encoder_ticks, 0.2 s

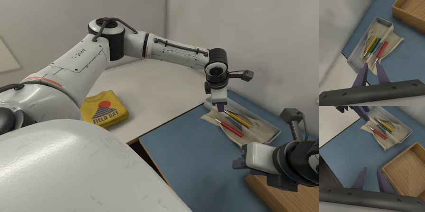R joints 72 19 -75 112 61 -89 57, 433 34 125, 28 25 -93, 52 -85 -8, 39. L joints 99 43 -108 91 76 -57 0, 627 223 124, 47 -7 -88, -73 -59 -34, 30. Torso joints 377. Base. Head 48 42. Camera 126 62 532, 50 55 -67, 74 -67 0
2870,2261,1196,3317,2747,1035,2694,39,3173,2538,819,3083,2911,1405,2046,30,377,0,0,2048,2593,2527

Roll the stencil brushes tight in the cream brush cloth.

2878,2223,1193,3259,2733,1015,2738,39,3167,2534,829,3053,2951,1377,2077,30,377,0,0,2048,2592,2528
